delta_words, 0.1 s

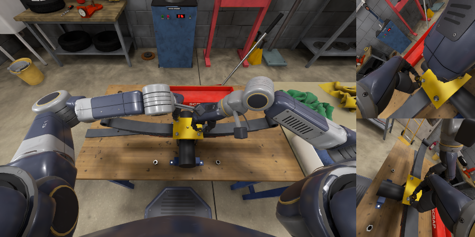R 85 448 251, 0 100 0, -97 0 25, 6, tips 15 32 124, 16 60 125, 6 45 63, -11 43 55, -22 42 51. L -4 448 317, 0 100 0, -27 0 -96, 6, tips 15 -32 124, 15 -60 126, 7 -45 63, -10 -43 56, -22 -42 51. Base. Head 0 56. Camera 643, 0 83 56, 100 0 0

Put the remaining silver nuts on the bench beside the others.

R right 5 up 1 near 4 ccw 1 close 6t502510497i501490497m500500500r500500500l500500500 L left 4 up 1 near 4 cw 3 close 6t501489497i502512496m500501501r500500500l500500500 B500500500
